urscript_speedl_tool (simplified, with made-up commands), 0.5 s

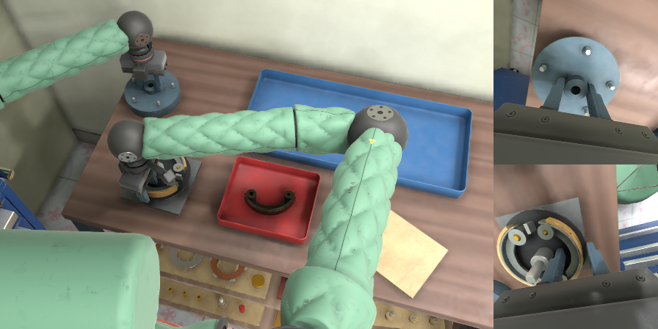R -267 1088 596, 0 100 0, -30 0 -95, 40. L -296 1102 924, 0 100 0, 99 0 -14, 39. Camera 1149, -3 85 52, 100 3 0

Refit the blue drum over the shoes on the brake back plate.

right: speedl(in_tool([0.043, -0.028, -0.140, 0.00, 0.00, 0.12]), a=5)
right: rq_move(162)
left: speedl(in_tool([0.000, 0.000, -0.032, 0.00, 0.00, 0.00]), a=5)
left: rq_move(254)
